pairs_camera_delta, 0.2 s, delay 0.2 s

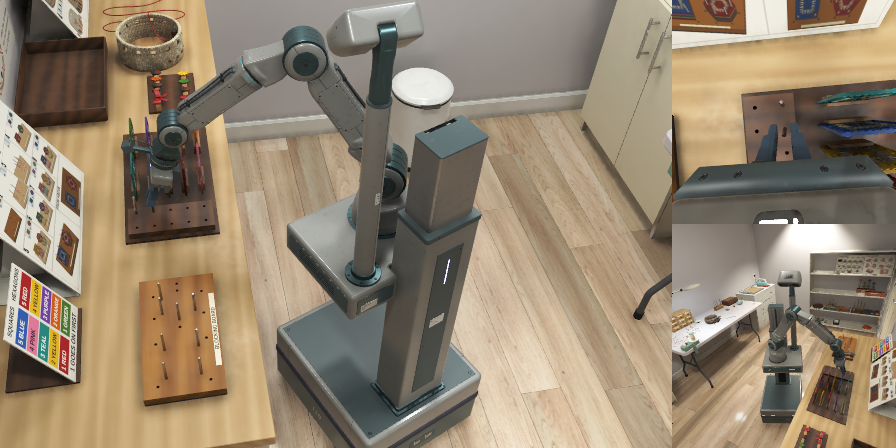R -456 -64 1978, -36 69 62, -19 -71 68, 18. Base. Camera 1458, 4 -70 -71

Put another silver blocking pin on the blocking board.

position x=+0 y=-2 z=-2 rotation rx=+0.0 ry=-0.1 rz=+0.1 grip=-17 | base forward=+0 left=+0 turn_left=+0.0
